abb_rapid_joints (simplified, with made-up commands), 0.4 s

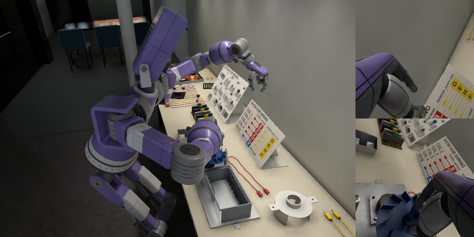R joints 117 34 -101 127 67 -47 24, 363 49 170, 0 0 -100, 23 97 0, 10, tips 15 29 124, 16 63 125, 6 45 63, -10 43 56. L joints 120 70 -67 102 81 -80 23, 539 328 367, 0 0 -100, -99 14 0, 16, tips 15 -25 124, 15 -69 125, 7 -43 74, -10 -40 66. Torso joints 404. Base. Camera 494 -888 883, -26 83 -49, 96 26 -6
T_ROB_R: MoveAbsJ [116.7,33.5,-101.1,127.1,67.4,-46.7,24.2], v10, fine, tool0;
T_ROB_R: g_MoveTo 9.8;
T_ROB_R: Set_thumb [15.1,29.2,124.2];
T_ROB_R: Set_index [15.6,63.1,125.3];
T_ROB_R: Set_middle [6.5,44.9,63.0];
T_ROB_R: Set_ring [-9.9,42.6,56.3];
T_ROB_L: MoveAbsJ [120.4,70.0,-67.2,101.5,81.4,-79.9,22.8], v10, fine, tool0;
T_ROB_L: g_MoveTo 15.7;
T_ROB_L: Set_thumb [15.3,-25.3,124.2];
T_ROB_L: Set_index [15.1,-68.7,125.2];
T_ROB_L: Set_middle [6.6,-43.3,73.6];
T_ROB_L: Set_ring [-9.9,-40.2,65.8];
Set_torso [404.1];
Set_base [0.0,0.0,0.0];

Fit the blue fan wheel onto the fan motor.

T_ROB_R: MoveAbsJ [114.8,19.8,-101.3,120.7,66.8,-46.3,23.5], v200, fine, tool0;
T_ROB_R: g_MoveTo 0.0;
T_ROB_R: Set_thumb [16.1,39.2,122.2];
T_ROB_R: Set_index [16.6,53.1,123.3];
T_ROB_R: Set_ring [-9.9,42.6,56.4];
T_ROB_L: MoveAbsJ [120.4,70.0,-67.2,101.6,81.4,-79.9,22.9], v10, fine, tool0;
T_ROB_L: g_MoveTo 15.5;
T_ROB_L: Set_thumb [15.2,-25.4,124.2];
T_ROB_L: Set_index [14.9,-68.7,125.2];
T_ROB_L: Set_middle [6.5,-43.8,73.3];
T_ROB_L: Set_ring [-9.9,-40.2,65.9];
